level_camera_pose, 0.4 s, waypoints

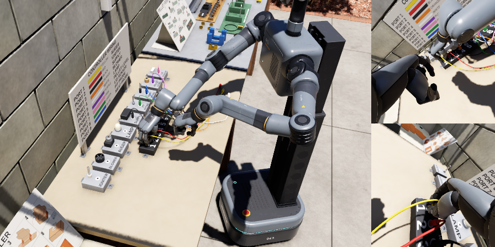R -137 1300 1335, -9 99 -5, -70 -10 -70, 2, tips 18 37 123, 24 53 124, 6 57 125, -14 43 57. L 26 1166 1243, 1 100 0, 97 -1 -25, 10, tips 17 -28 108, 26 -64 109, 6 -44 75, -13 -40 66. Base. Camera 1361, 2 66 75, 100 -3 0
R466825584491599495430490430002t500500500i500500500m500500500r500500500 L507792561501600500597499475010t500500500i500500500m500500500r500500500 B500500500

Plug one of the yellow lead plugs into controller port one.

R466824584491599495430490430008t500496500i500504500m500503500 L506792561501600500597499475010
